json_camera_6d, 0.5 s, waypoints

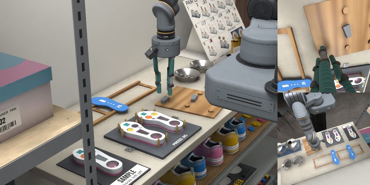R 100 -12 1697, 3 92 40, 100 -3 0, 34. Camera 740, -2 -91 -41
{"arm": {"position": [0.100, -0.012, 1.697], "rotation": [-0.008, -0.398, 0.917, 1.000, -0.027, -0.003], "gripper": 0.034}}

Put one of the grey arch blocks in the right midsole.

{"arm": {"position": [0.100, 0.007, 1.703], "rotation": [-0.009, -0.404, 0.915, 1.000, -0.025, -0.001], "gripper": 0.034}}
